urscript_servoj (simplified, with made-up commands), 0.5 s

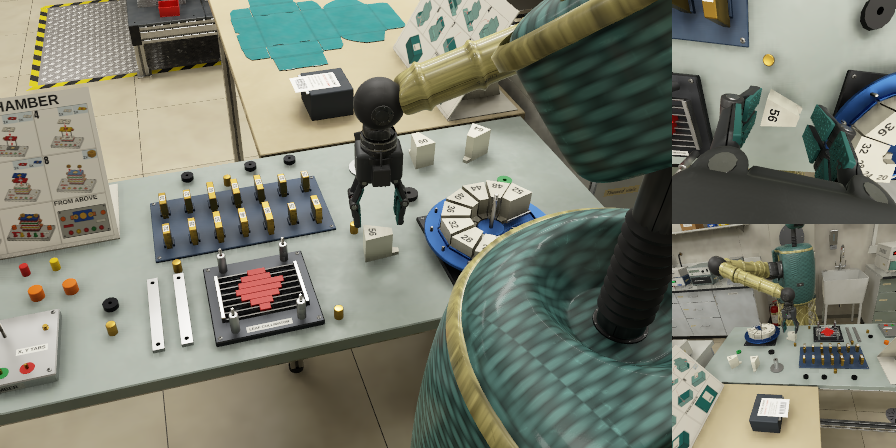R joints 115 44 56 115 100 69 -90, 665 -180 91, -1 -1 -100, -45 -89 1, 66. Torso joints 648. Base. Camera -159 391 899, 66 -39 -64, -51 -86 -1
servoj([2.0024, 0.7754, 0.9806, 2.0094, 1.7487, 1.2107, -1.5686])
rq_move(104)
set_torso([0.648])
set_base([0.000, 0.000, 0.0000])

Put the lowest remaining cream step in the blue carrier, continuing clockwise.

servoj([1.9819, 0.7749, 0.9667, 2.0117, 1.7160, 1.1798, -1.5502])
set_base([0.000, 0.000, 0.0006])
